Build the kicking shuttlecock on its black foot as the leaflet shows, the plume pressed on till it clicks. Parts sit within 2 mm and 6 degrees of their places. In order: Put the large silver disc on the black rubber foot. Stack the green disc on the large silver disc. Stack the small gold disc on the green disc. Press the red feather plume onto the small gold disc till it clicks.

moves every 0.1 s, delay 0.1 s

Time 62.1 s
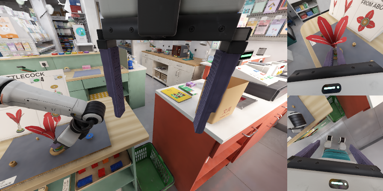C530 R505535286500600500596500473128e570482252 L408599320423564504505499600014e396521299

L500514500
L500510500
L500505500
L500500500
L501495500
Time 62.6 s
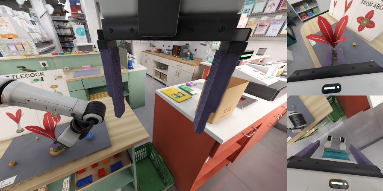C530 R505535286500600500596500473128e570482252 L408599320423564504505500600014e396521299

L501495499
L501497499
hold
hold
L501501500
L501504500499500500526
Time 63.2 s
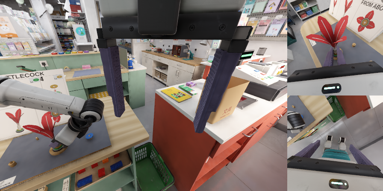C530 R505534286500600500596500473128e570482251 L408598320424565504505500600014e395520297

hold
L501502500500500499500
hold
hold
hold
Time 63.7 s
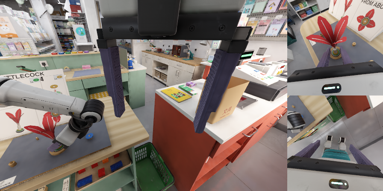C530 R505534286500600500596500473128e570482252 L409599320425566504505500600040e395521297

L501499500
L509492499
L518484499e514488505
L528478499e524485509
L536475499e530483511
L539475498e536477509
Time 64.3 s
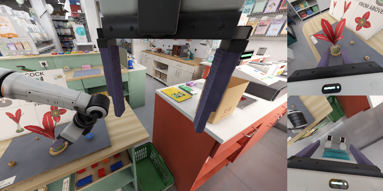C530 R505534286500600500596500473128e570482252 L416592320425566504505500600040e401516300

L538477498e538474505
L530481498e532476500
L520487499e524481497
L510494500e513489498
hold
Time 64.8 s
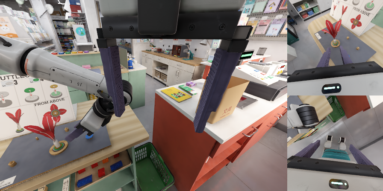C530 R505534286500600500596500473128e570482252 L434581319425566504505500600040e419503302

hold
hold
hold
hold
hold
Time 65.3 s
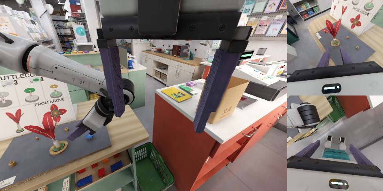C530 R505534286500600500596500473128e570482252 L435581319425566503505500600040e420503302

hold
hold
hold
hold
hold
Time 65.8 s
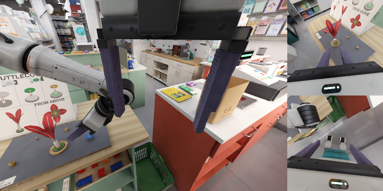C530 R505534286500600500596500473128e570482252 L435581319425566504505500600040e420503302

done
